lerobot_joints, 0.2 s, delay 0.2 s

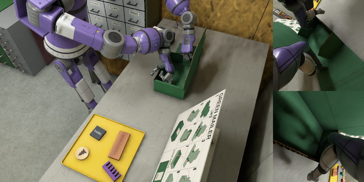R joints 81 -10 -96 54 38 -103 68, 478 10 44, -30 -55 -78, 95 -27 -17, 68, tips 17 -9 122, 16 106 124, 6 44 74, -9 40 66. L joints 86 49 -98 73 118 -37 -86, 548 231 37, 31 8 -95, -12 99 5, 0, tips 4 -40 122, 18 -46 123, 7 -45 63, -10 -43 56. Torso joints 506. Base. Camera 799 -704 914, -35 53 -77, 87 50 -5
{"right_j1.pos": 81.3, "right_j2.pos": -9.7, "right_j3.pos": -95.8, "right_j4.pos": 54.4, "right_j5.pos": 38.1, "right_j6.pos": -103.4, "right_j7.pos": 67.7, "right_grip.pos": 71, "right_thumb_x.pos": 17.2, "right_thumb_y.pos": -8.6, "right_thumb_z.pos": 122.3, "right_index_x.pos": 15.5, "right_index_y.pos": 105.6, "right_index_z.pos": 123.7, "right_middle_x.pos": 6.1, "right_middle_y.pos": 43.9, "right_middle_z.pos": 74.1, "right_ring_x.pos": -9.5, "right_ring_y.pos": 40.2, "right_ring_z.pos": 66.1, "left_j1.pos": 86.2, "left_j2.pos": 49.0, "left_j3.pos": -97.6, "left_j4.pos": 73.0, "left_j5.pos": 118.2, "left_j6.pos": -37.0, "left_j7.pos": -86.3, "left_grip.pos": 0, "left_thumb_x.pos": 4.1, "left_thumb_y.pos": -40.0, "left_thumb_z.pos": 122.2, "left_index_x.pos": 17.7, "left_index_y.pos": -46.4, "left_index_z.pos": 122.6, "left_middle_x.pos": 6.6, "left_middle_y.pos": -44.6, "left_middle_z.pos": 63.1, "left_ring_x.pos": -9.9, "left_ring_y.pos": -42.9, "left_ring_z.pos": 55.8, "t1.pos": 505.6, "forward.pos": 0.0, "left.pos": 0.0, "turn_left.pos": 0.0}

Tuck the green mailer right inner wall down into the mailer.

{"right_j1.pos": 81.0, "right_j2.pos": -8.7, "right_j3.pos": -96.0, "right_j4.pos": 54.6, "right_j5.pos": 37.5, "right_j6.pos": -102.8, "right_j7.pos": 67.7, "right_grip.pos": 71, "right_thumb_x.pos": 17.2, "right_thumb_y.pos": -8.2, "right_thumb_z.pos": 122.6, "right_index_x.pos": 15.2, "right_index_y.pos": 105.2, "right_index_z.pos": 123.8, "right_middle_x.pos": 6.3, "right_middle_y.pos": 43.7, "right_middle_z.pos": 73.8, "right_ring_x.pos": -9.5, "right_ring_y.pos": 40.1, "right_ring_z.pos": 66.0, "left_j1.pos": 84.7, "left_j2.pos": 47.4, "left_j3.pos": -97.7, "left_j4.pos": 70.3, "left_j5.pos": 118.5, "left_j6.pos": -37.5, "left_j7.pos": -88.0, "left_grip.pos": 0, "left_thumb_x.pos": 20.0, "left_thumb_y.pos": -76.3, "left_thumb_z.pos": 103.3, "left_index_x.pos": 23.6, "left_index_y.pos": -20.1, "left_index_z.pos": 105.4, "left_middle_x.pos": 6.5, "left_middle_y.pos": -44.6, "left_middle_z.pos": 63.0, "left_ring_x.pos": -9.9, "left_ring_y.pos": -43.0, "left_ring_z.pos": 55.8, "t1.pos": 504.2, "forward.pos": 0.0, "left.pos": -0.1, "turn_left.pos": 0.0}
